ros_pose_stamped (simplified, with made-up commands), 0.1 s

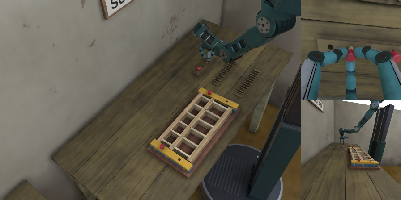R 381 -340 63, -1 0 -100, 65 76 -1, 15, tips 0 -16 152, 13 8 152, -14 8 152. Base. Camera 102 968 1260, 30 -57 -77, -92 -39 -7
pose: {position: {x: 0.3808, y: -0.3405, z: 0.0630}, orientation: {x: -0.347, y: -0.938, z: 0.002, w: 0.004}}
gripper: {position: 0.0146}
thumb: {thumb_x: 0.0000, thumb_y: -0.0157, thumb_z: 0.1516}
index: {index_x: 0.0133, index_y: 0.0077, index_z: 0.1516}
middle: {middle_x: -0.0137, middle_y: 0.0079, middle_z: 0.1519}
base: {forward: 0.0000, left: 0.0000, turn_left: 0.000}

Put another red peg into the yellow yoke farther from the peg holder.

pose: {position: {x: 0.3808, y: -0.3406, z: 0.0849}, orientation: {x: -0.347, y: -0.938, z: 0.002, w: 0.003}}
gripper: {position: 0.0002}
thumb: {thumb_x: 0.0000, thumb_y: 0.0033, thumb_z: 0.1406}
index: {index_x: -0.0106, index_y: -0.0063, index_z: 0.1347}
middle: {middle_x: 0.0103, middle_y: -0.0061, middle_z: 0.1349}
base: {forward: -0.0002, left: 0.0000, turn_left: 0.000}
